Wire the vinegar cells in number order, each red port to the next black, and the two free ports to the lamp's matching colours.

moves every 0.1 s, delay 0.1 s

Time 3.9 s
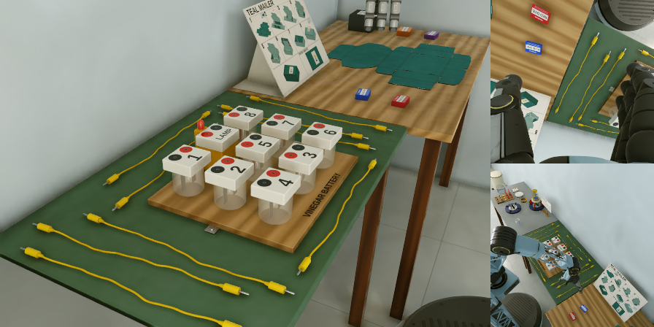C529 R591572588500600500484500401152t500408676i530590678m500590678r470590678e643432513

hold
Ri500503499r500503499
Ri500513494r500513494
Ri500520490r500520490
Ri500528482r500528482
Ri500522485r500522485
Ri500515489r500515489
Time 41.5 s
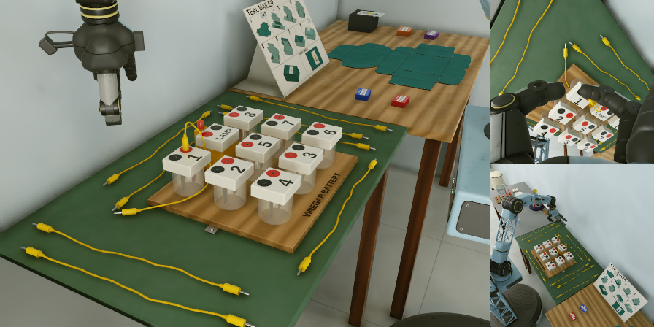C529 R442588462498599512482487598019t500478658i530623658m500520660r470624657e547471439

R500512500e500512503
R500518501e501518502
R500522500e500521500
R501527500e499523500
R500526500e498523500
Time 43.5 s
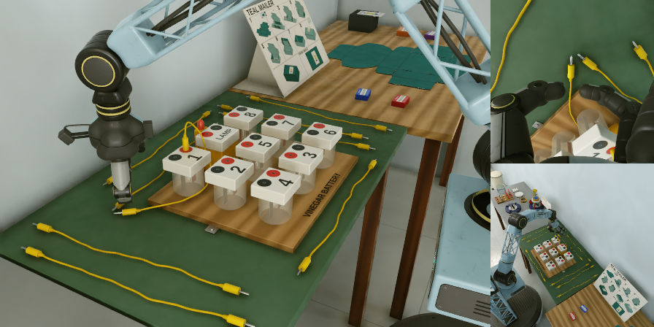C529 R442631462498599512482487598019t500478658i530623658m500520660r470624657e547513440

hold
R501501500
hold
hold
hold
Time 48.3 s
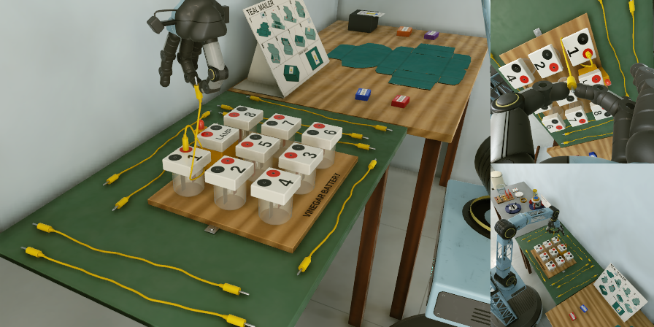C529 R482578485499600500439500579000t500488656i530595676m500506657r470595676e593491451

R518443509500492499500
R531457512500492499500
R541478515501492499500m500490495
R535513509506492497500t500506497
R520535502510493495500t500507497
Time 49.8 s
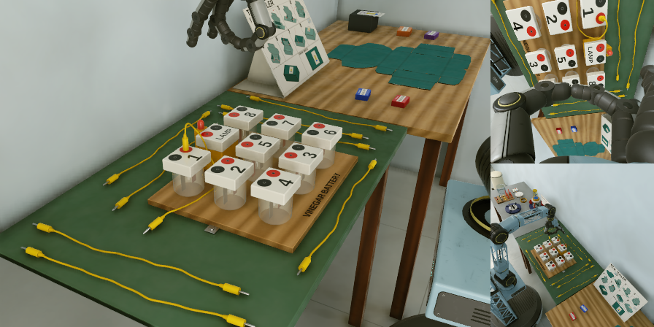C529 R500566491504599509424497565000t500487656i530608669m500506658r470608669e607487450

R489512490499500501500t500497499i500507495m500503499r500507495
R479522481499501503500t500490501i500517488m500513502r500517488
R472531473499501504500t500488502i500517487m500516503r500517487
R467536468499501504500i500511492m500513503r500511492
R465539466498501504500t500495501i500505496m500506501r500505496
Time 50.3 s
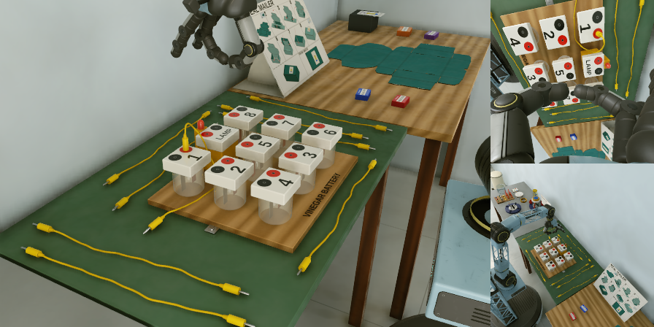C529 R492575484501600508425495566011t500481657i530619661m500515659r470619661e602488449

R465539466499501505500
R465539466499501505500
R464539466500501504500i500501499m500499500r500502498
R464539466500501503500t500501500
R465541467501501503500
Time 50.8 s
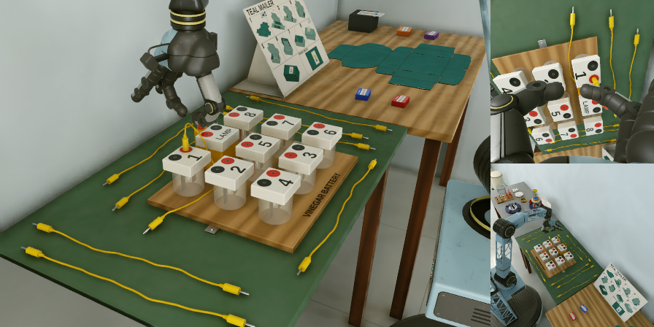C529 R474595466495600507426492567022t500476657i530623659m500521660r470622659e587492448

R468544470501502503500m500499500
R475549476
R484554484
R492551492500500502500
R497540497
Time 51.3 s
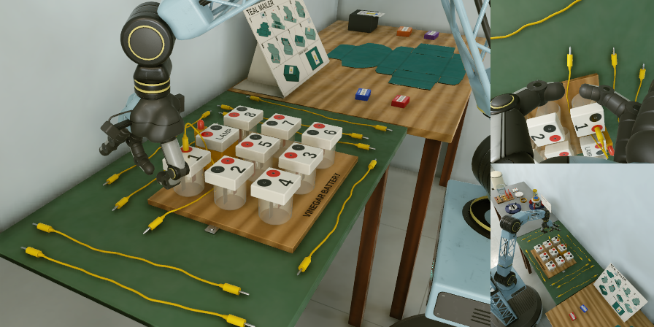C529 R459623452493599508428489569020t500477657i530623659m500520660r470623659e566502443

R500524500
hold
R501502501
hold
R500500500
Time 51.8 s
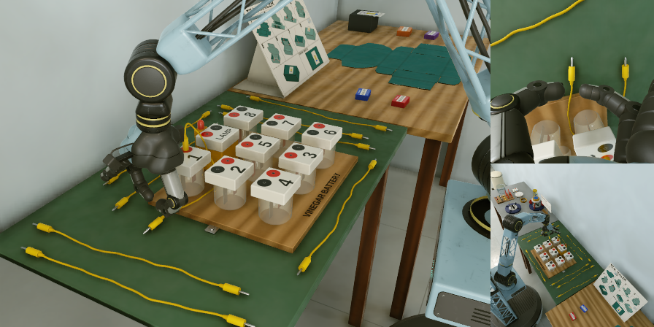C529 R458632452491599508428488569020t500477657i530623659m500520660r470623659e564503443

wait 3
R500499500
hold
hold
R500501501
R499509502500499500500
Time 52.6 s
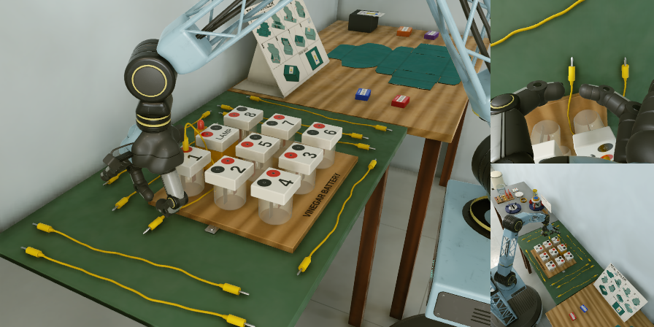C529 R458631452491599508428488569020t500477657i530623659m500520660r470623659e564503443

R499518502500498500500
R498525502500498500500
R498525502500498500500
R498521503
R499516502
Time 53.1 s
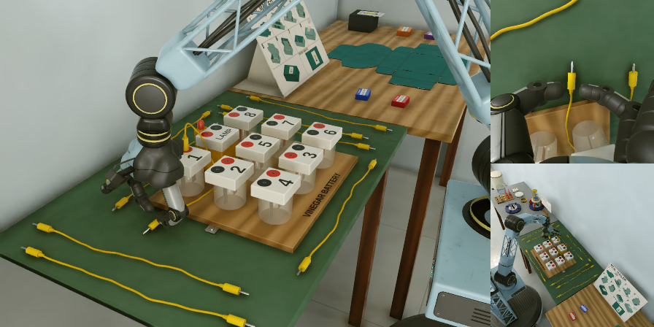C529 R457642453491599508426488566020t500477657i530623659m500520660r470623659e558507444

R500508501
hold
hold
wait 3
R500500500t500503500m500497500r500502498
R500501500t500504500m500495500
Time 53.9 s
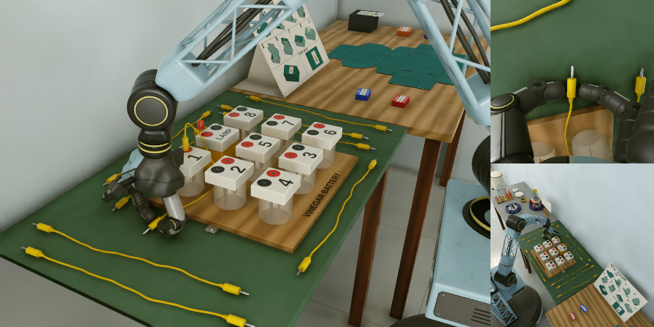C529 R457645453491599508426488566019t500478657i530623659m500520660r470623659e557508444

Rm500495500
Rt500504500m500495500
Rm500495500
Rt500503501m500495500
Rt500500499i500501499m500497498r500502498
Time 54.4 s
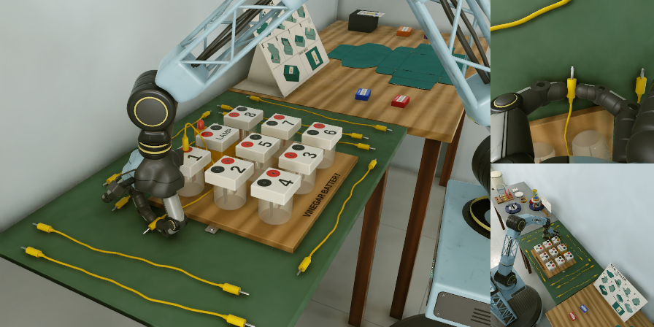C529 R457645453491599508426488566009t500482658i530623659m500514661r470622659e556508444

Rt500503497i500498501m500493495r500499501
Rt500506495i500494505m500488492r500495504
Rt500507496i500492506r500492506
R500498500t500508497i500493505m500488494r500491507
R500494500i500495503r500492506
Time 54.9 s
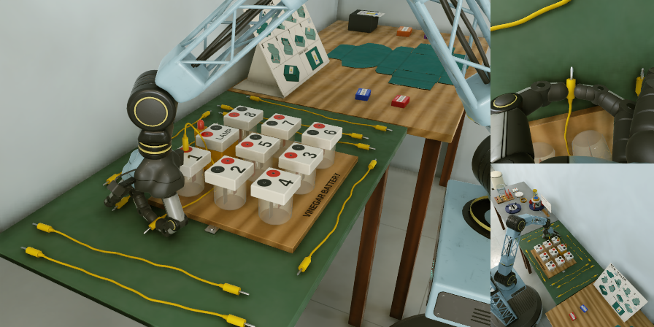C529 R457645453491599508426488566007t500482657i530610669m500512659r470615665e557508444

R501485499i500499501r500492505
R502474499501500500500i500501499m500488494r500494504
R501458499502499499500r500495503
R502446500503499497500t500507496r500494503
R507441505505498496500
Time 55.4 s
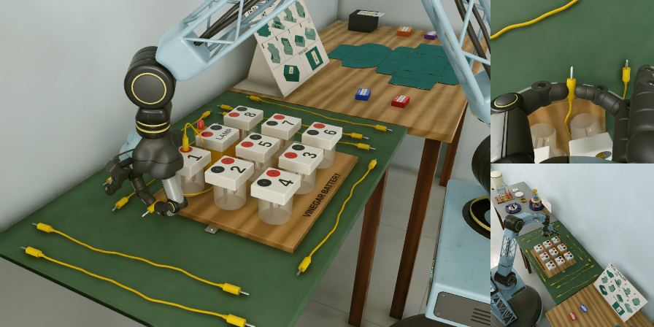C529 R458628453492599510425487565006t500483657i530603673m500512660r470605672e564503443

R515443512507497495500
R526450521508497494500i500505497r500495502
R535460527509497493500r500495502
R540470531509497494500r500495502
R540477531509497494500r500496502
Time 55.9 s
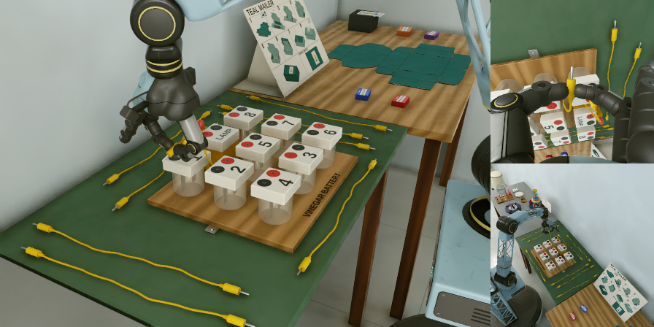C529 R472604464500597524421485559006t500483657i530607671m500512660r470597675e580495443

R543479533509497494500
R544479535510496494500
R547485536511496493500
R546496536512496493500
R537519528511497494500
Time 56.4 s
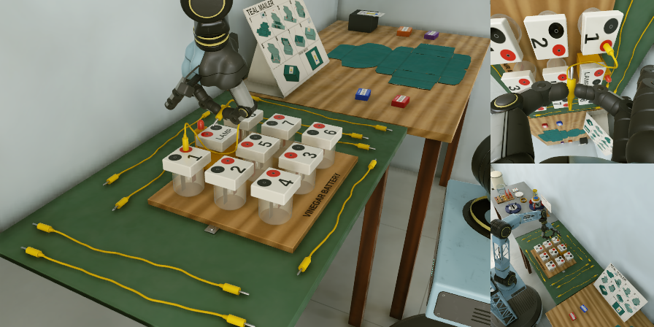C529 R493596481506592539416484552006t500483657i530608671m500512660r470595676e594490444

R524541517510497495500
R510549507508498495500
R503541502505499497500
R501524500
R501510500t500508496m500486493
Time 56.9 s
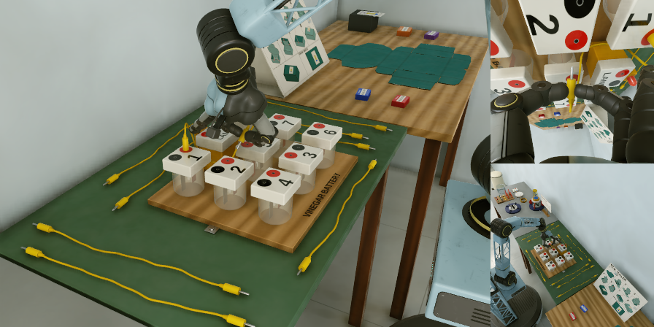C529 R501614487511585551413483547006t500483657i530608671m500512660r470595676e591491443

hold
hold
R500509500
R499516499
R498515497
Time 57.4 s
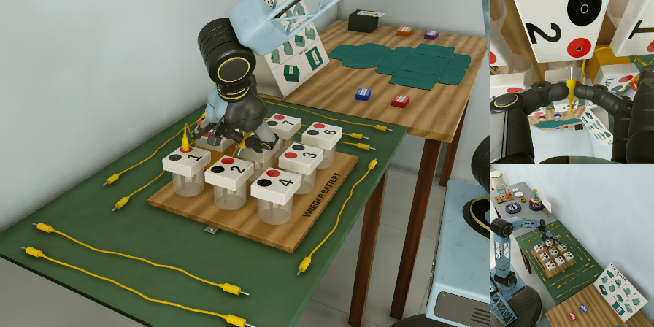C529 R501618487510585551413483547006t500483657i530608671m500512660r470595676e588492443

R497507494
R497498492e499500504
R497492491
R497489490
R497489489
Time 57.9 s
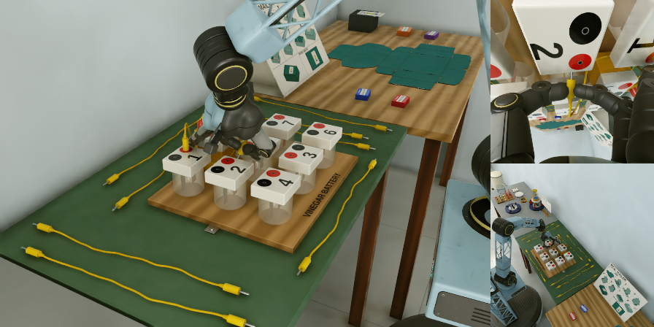C529 R500617483510585551414482547006t500483657i530607671m500512660r470595676e587492444

R496491489
R495494489
R493496489
R493497491
R495495495e501500503
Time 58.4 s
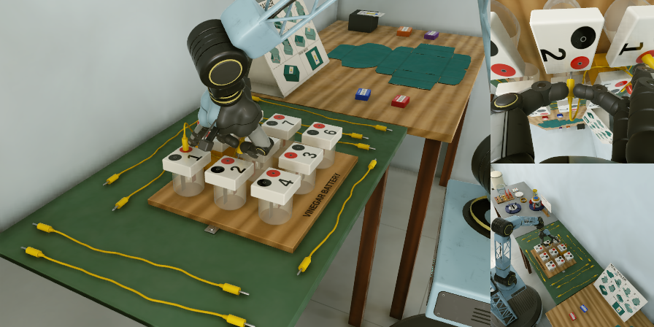C529 R498614478511586551414483548005t500483658i530599676m500511660r470595676e587492443

R499493500
R500489502500499500500
R500486502
R500482502
R499478501499499501500
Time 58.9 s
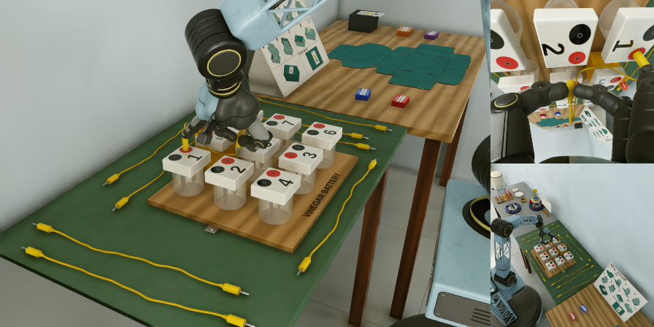C529 R498608479510585551413483547005t500483658i530607671m500511660r470595676e591491444

R496473497493497502500
R494473493486495503500
R489489488481492503500
R484509483481491501500
R480522480494492494500
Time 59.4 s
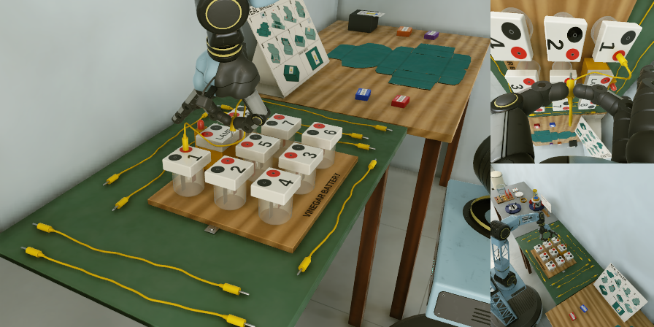C529 R494600474503594533410489541005t500483658i530608671m500511660r470595676e598489446

R481523478509493488500
R485520481516494487500
R490513488514496491500
R496505495508498495500
hold
